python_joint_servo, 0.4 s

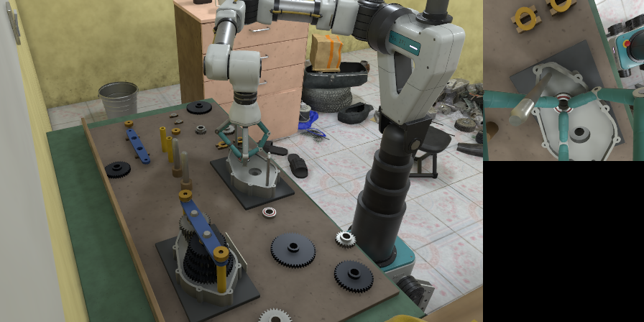R joints 100 31 -102 97 -86 80 114, 507 -46 883, 0 1 -100, -65 76 0, 16, tips 0 -15 166, 12 7 164, -13 8 166. Torso joints 315. Base. Camera 870 830 1563, -31 -76 -57, -93 37 1
arm.servo_j([1.737, 0.548, -1.782, 1.685, -1.506, 1.400, 1.989])
arm.gripper.move(0.016)
arm.move_thumb(0.000, -0.015, 0.166)
arm.move_index(0.012, 0.007, 0.164)
arm.move_middle(-0.013, 0.008, 0.166)
torso.move(0.315)
base.move(0.000, 0.000, 0.000)

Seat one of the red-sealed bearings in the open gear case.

arm.servo_j([1.732, 0.546, -1.784, 1.679, -1.506, 1.402, 1.985])
arm.gripper.move(0.005)
arm.move_thumb(0.000, -0.009, 0.163)
arm.move_index(0.005, 0.003, 0.163)
arm.move_middle(-0.005, 0.003, 0.162)
torso.move(0.314)
